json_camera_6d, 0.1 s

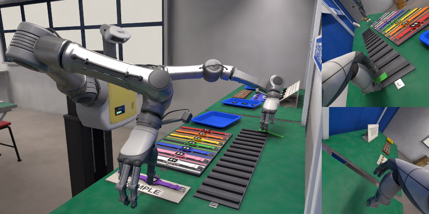R -45 196 597, 1 97 25, -48 22 -85, 77, tips 11 4 134, 26 98 136, 7 98 136, -11 43 71. L 529 99 1276, 1 97 25, 49 -22 85, 29, tips 15 -27 135, 26 -73 135, 7 -73 135, -11 -44 71. Base. Camera 444, -1 -97 -24
{"right": {"position": [-0.045, 0.196, 0.597], "rotation": [0.877, 0.113, -0.468, -0.481, 0.218, -0.849], "gripper": 0.077, "thumb": [0.011, 0.004, 0.134], "index": [0.026, 0.098, 0.136], "middle": [0.007, 0.098, 0.136], "ring": [-0.011, 0.043, 0.071]}, "left": {"position": [0.529, 0.099, 1.276], "rotation": [-0.874, -0.115, 0.473, 0.487, -0.217, 0.846], "gripper": 0.029, "thumb": [0.015, -0.027, 0.135], "index": [0.026, -0.073, 0.135], "middle": [0.007, -0.073, 0.135], "ring": [-0.011, -0.044, 0.071]}, "base": [0.000, 0.000, 0.000]}

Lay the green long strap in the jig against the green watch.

{"right": {"position": [-0.045, 0.196, 0.597], "rotation": [0.877, 0.113, -0.468, -0.481, 0.219, -0.849], "gripper": 0.078, "thumb": [0.012, 0.005, 0.134], "index": [0.026, 0.098, 0.136], "middle": [0.007, 0.098, 0.136], "ring": [-0.011, 0.044, 0.071]}, "left": {"position": [0.528, 0.102, 1.276], "rotation": [-0.874, -0.115, 0.472, 0.486, -0.217, 0.846], "gripper": 0.029, "thumb": [0.014, -0.027, 0.135], "index": [0.026, -0.073, 0.135], "middle": [0.007, -0.073, 0.135], "ring": [-0.011, -0.044, 0.071]}, "base": [0.000, 0.000, 0.000]}
